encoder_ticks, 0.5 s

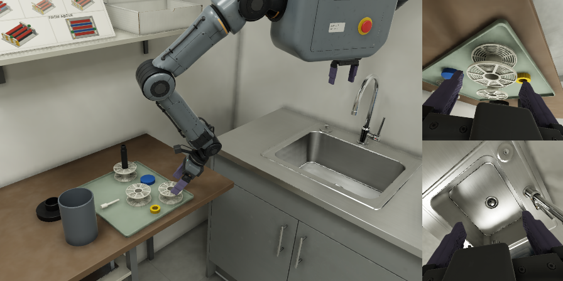R joints -45 120 9 129 -46 -6 141, 314 -380 371, 0 0 -100, 0 -100 0, 94. L joints 10 53 -87 93 8 -72 -33, 203 402 73, 20 54 -82, -94 35 0, 94. Torso joints 762. Base. Camera -923 739 888, 81 -34 -47, -37 -93 4
1540,3416,2147,3518,1526,1981,3655,94,2162,2651,1057,3108,2134,1224,1677,94,762,0,0,2048

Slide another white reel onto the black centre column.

1540,3416,2147,3518,1526,1981,3655,94,2157,2619,1074,3014,2117,1288,1681,94,762,0,0,2048
